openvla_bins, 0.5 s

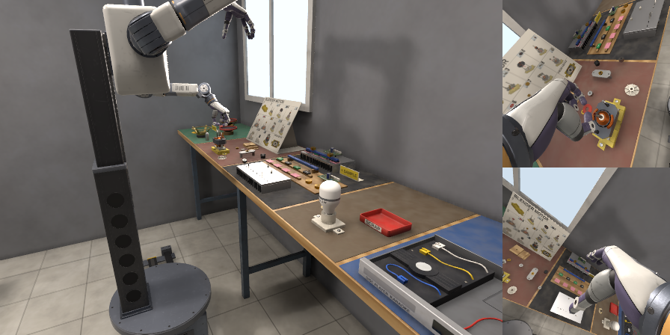R -59 -552 1239, 3 95 32, 91 -15 38, 96, tips 15 -12 123, 21 106 124, 4 106 125, -13 107 122, -28 104 102. L -165 -224 1626, -1 98 22, -96 -7 29, 8, tips 18 -30 107, 18 -62 108, 6 -44 64, -10 -42 58, -21 -41 52. Camera 1237, -3 -95 -31

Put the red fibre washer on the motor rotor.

128 128 128 128 128 128 255 128 128 128 128 128 128 128 128 128 128 128 128 128 128 128 122 137 130 127 134 129 0 128 128 128 128 128 128 128 128 128 128 128 128 128 128 128
